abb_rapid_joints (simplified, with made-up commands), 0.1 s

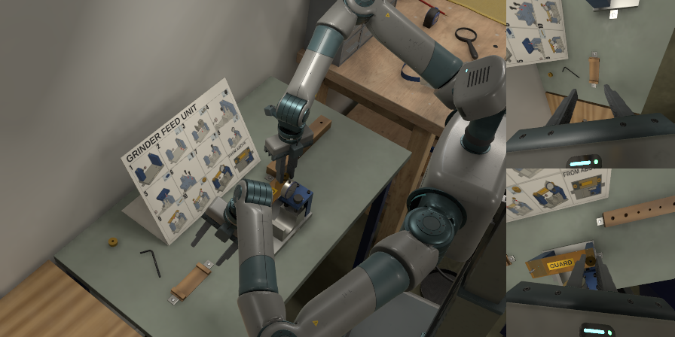R joints 118 5 -119 108 -68 59 120, 493 48 125, 0 0 -100, -51 -86 0, 24. L joints 92 73 -80 131 -105 93 -33, 528 410 188, 37 13 -92, -93 1 -37, 66. Torso joints 728. Camera 72 1131 1487, 28 -59 -76, -88 -48 4
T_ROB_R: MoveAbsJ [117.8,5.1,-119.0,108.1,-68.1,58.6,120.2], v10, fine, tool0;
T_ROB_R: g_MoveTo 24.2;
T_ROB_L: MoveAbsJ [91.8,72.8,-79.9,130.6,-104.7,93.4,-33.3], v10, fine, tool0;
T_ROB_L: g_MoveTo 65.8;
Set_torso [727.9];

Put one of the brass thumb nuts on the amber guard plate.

T_ROB_R: MoveAbsJ [118.0,5.0,-119.2,108.0,-67.8,58.4,123.5], v10, fine, tool0;
T_ROB_R: g_MoveTo 0.0;
